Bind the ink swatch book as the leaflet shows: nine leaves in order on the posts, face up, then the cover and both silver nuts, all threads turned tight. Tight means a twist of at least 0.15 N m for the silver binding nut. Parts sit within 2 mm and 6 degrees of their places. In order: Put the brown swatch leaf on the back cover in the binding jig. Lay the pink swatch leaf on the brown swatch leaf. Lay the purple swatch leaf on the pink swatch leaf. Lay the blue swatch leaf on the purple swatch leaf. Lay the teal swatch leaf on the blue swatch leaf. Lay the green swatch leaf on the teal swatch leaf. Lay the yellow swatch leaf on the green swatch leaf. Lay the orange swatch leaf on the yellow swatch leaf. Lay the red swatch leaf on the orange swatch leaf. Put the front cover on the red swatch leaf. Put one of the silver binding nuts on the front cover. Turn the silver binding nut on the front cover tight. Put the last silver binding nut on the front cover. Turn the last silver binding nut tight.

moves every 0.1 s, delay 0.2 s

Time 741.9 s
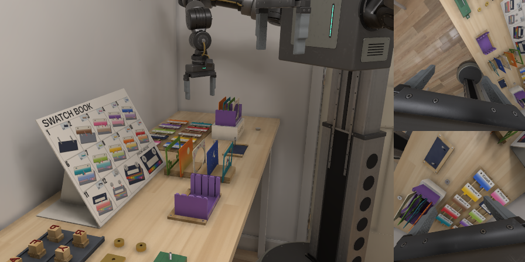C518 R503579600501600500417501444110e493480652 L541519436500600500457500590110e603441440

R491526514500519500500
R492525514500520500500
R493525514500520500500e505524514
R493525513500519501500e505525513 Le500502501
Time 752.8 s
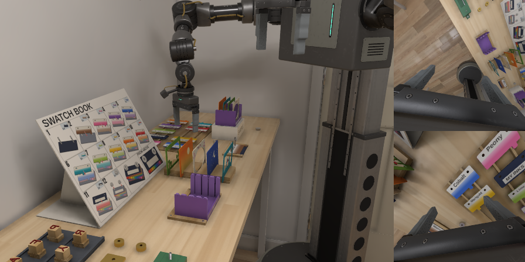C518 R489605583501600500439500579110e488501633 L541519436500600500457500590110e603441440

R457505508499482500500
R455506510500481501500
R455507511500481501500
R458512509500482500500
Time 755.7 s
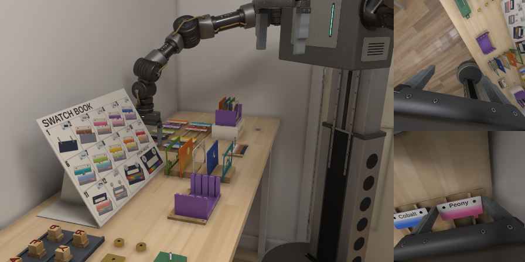C518 R450623590500600500406500533101e490516619 L541519436500600500457500590110e603441440

hold
R500500500500500500497
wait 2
R507490499500501500500
R514481498500503500497
R520478497500510500500
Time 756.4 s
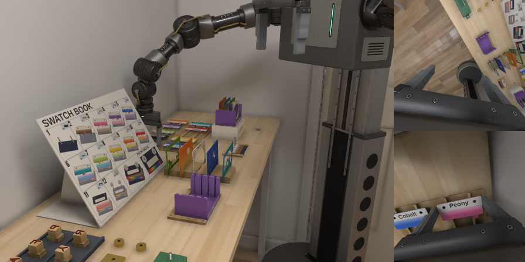C518 R450623590500600500406500533100e490516619 L541519436500600500457500590110e603441440

R524481496500516500500
R526484496500518500500
R527486496500519499500
R528488496500519499500
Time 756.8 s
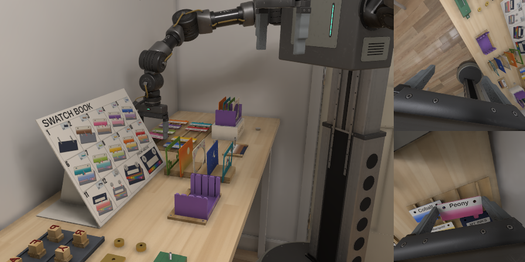C518 R458615588499600500412499548100e489510627 L541519436500600500457500590110e603441440

R529488495500520500500
R531489495500520500500
R532490495500519499500
R533491494500519499500
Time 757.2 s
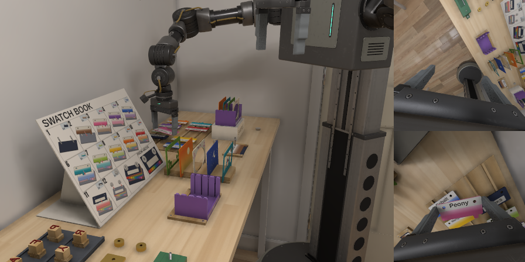C518 R470610587499600500429500570100e489508635 L541520436500600500457500590110e603441440

R533491494500519500500
R535492494500520500500
R536493495500519499500
R537494494500519499500e499499495
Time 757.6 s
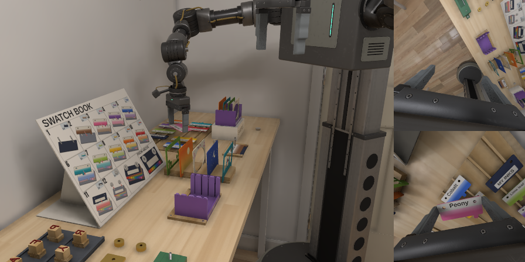C518 R483606585499600500450500587100e489508638 L541519436500600500457500590110e603441440

R538495494500519500500e499501493
R540496493500520500500e499502489
R541497493500520499500e498498484
R542499493500519499500e498499479
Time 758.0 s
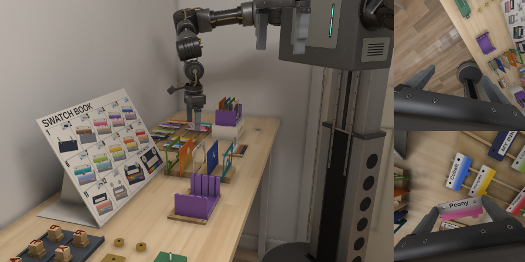C518 R499603583499600500475500597100e489508637 L541519436500600500456500590110e603442440

R543502493500519500500e499505475
R545505492500520500500e499507470
R545509493500519499500e501507464
R544512493500518499500e503512463
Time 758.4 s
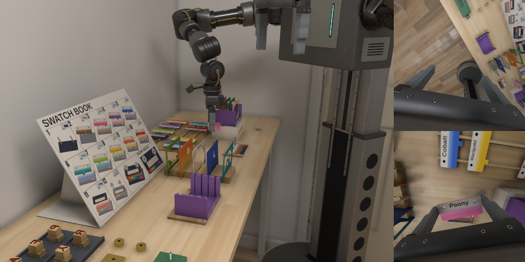C518 R516603580499600500502500600100e489509630 L541520436500600500457500590110e603441440

R539515494501516499500
R528516495501512500500
R518515498500507500500
R508509499
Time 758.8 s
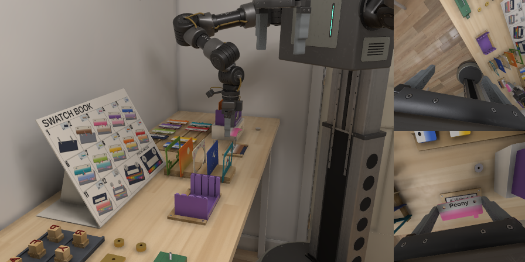C518 R531608578500600500524500597100e490514616 L541519436500600500457500590110e603441440

hold
hold
hold
hold
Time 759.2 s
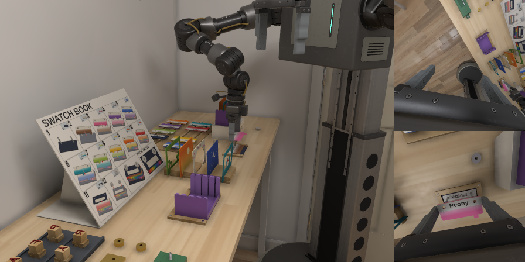C518 R536612578500600500530500595100e492519612 L541519436500600500457500590110e603441440

R500505500
R500511501500501500500
R500512501
R500509501
R500508500
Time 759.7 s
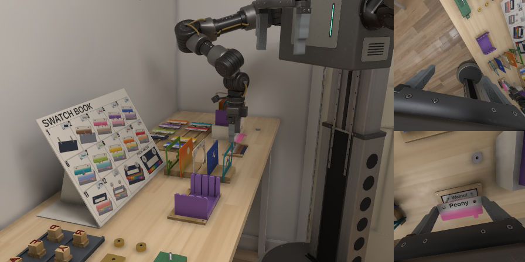C518 R536614578500600500530500595100e492521613 L541520436500600500457500590110e603441440

R500509500
R500511500
R500513500
R500513500
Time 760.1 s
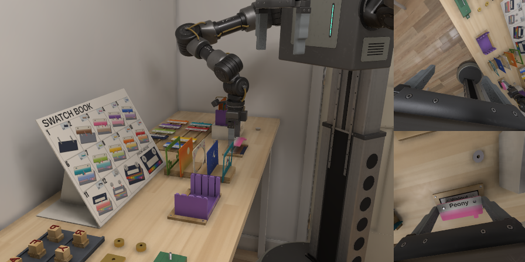C518 R536618578500600500531500595100e493524613 L541519436500600500457500590110e603441440

R500512500
R501509500
R500505500500500500510
hold
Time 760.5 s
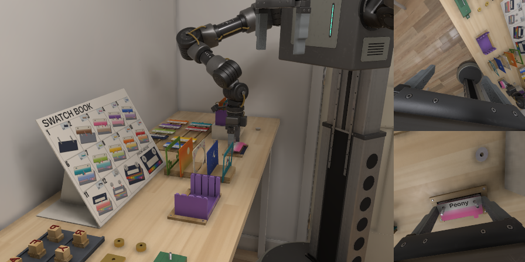C518 R536623578500600500531500595100e494528615 L541519436500600500457500590110e603441440

hold
hold
hold
hold
R499489501500497500500
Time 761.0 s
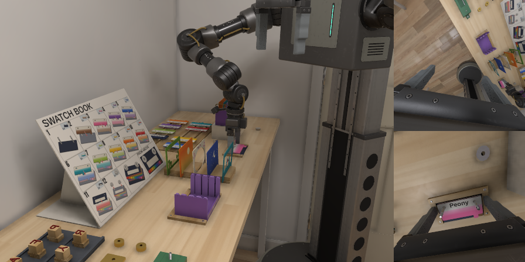C518 R536624578500600500531500595109e494529615 L541519436500600500457500590110e603441440

R496476503500494500500
R491466506500490500500
R487463510500486500500e489464511
R481467515500483500500
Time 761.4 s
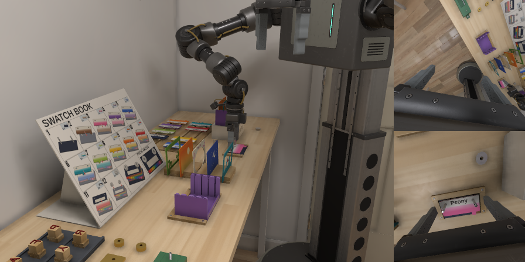C518 R535620578500600500527500596110e493525615 L541519436500600500456500590110e603441440

R476475520501481500500
R471482524501481499500
R469488526500481499500
R468493529500481500500
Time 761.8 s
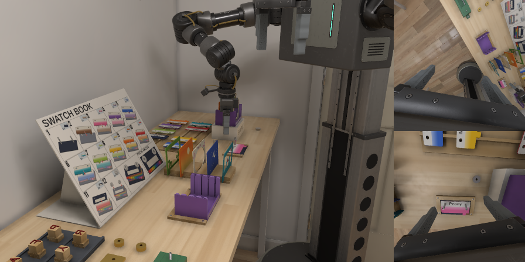C518 R526606585500600500501500600110e489512623 L541520436500600500456500590110e603441440

R468497530500480500500
R468498531500480500500
R468499531500481500500e510489541
R468500533500481500500e511488539
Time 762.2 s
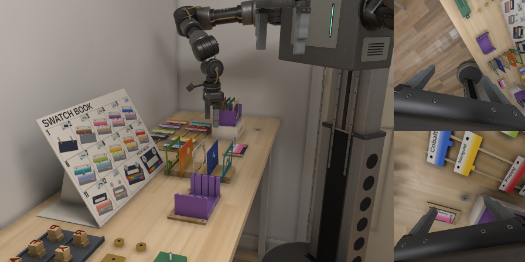C518 R513603596500600500474500596110e490506643 L541519436500600500457500590110e603441440

R469500534500481500500
R470500535500481501500
R471500536500480501500
R472500537500480500500
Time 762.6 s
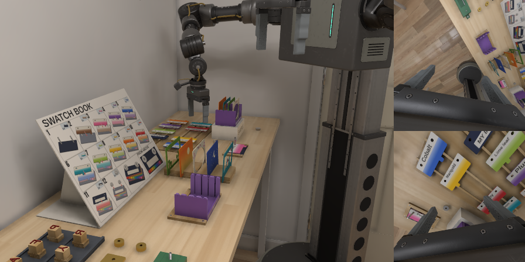C518 R499603609501600500449500586110e494502659 L541520436500600500456500590110e603441440

R471501538500480500500
R471503538500481500500
R472505539500481500500
R472510538500481500500e510499515
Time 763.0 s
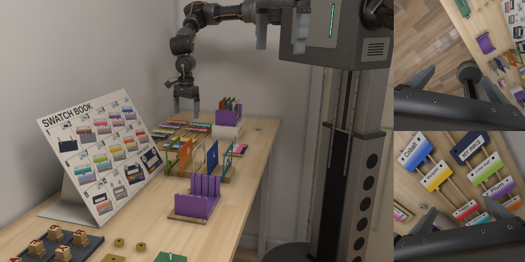C518 R487603624500600500427500569110e500500672 L541519436500600500456500590110e603441440

R472515537500481501500e505502507
R473521533500481501500e503509503
R476523528500483501500e501515500
R484523519500488500500
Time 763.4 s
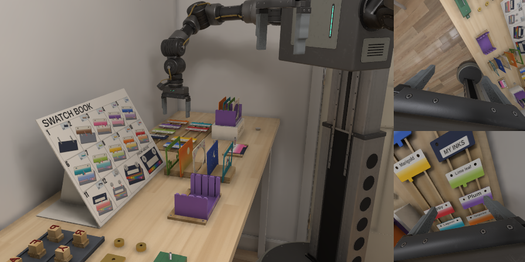C518 R475608639500600500412500547110e504501678 L541519436500600500457500590110e603442440

R490517510500493500500
R495509504
hold
hold
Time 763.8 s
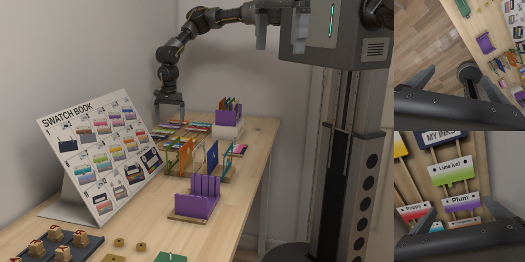C518 R469616646501600500406501533110e503506677 L541519436500600500456500590110e603441440

hold
hold
R500507500
R499514499
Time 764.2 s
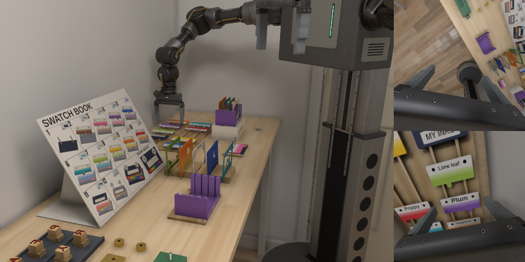C518 R469616646500600500406500533110e503506677 L541519436500600500456500590110e603441440

R500516499
R499513499
R500508500
hold
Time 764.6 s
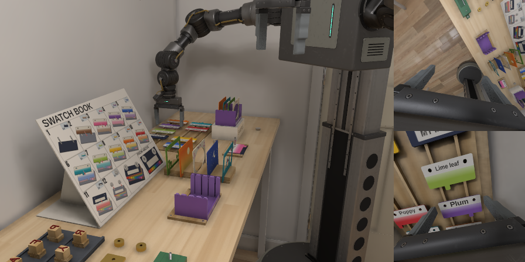C518 R468622646500600500406500533110e503509675 L541519436500600500457500590110e603441440

hold
R500500500500500500497
hold
hold
R500500500500500500497
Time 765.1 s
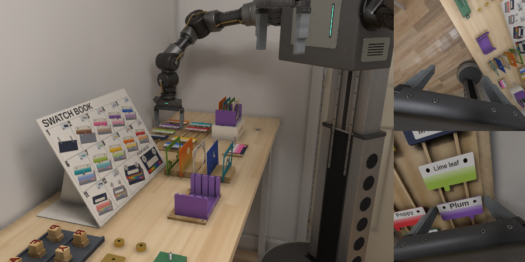C518 R468623646500600500406500533110e502510674 L541519436500600500457500590110e603441440

hold
R501500500500500500497
hold
R500500500500500500497
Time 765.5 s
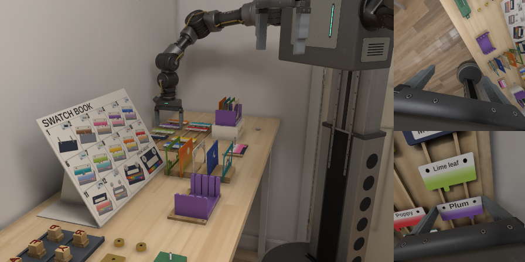C518 R468623646501600500406500533104e502510674 L541519436500600500457500590110e603441440

hold
R500499500500500500497
hold
hold
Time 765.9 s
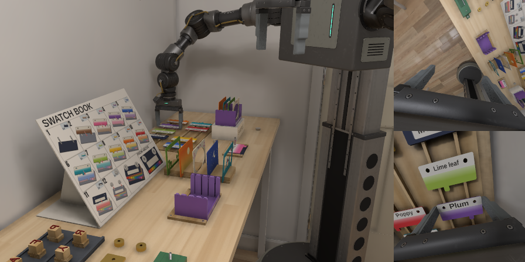C518 R468623646501600500406501533100e502510674 L541519436500600500457500590110e603441440

R500500500500500500497
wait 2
R503490494500501501500
R507481487500503501500
R511477480500509500500
R513479475500515499500
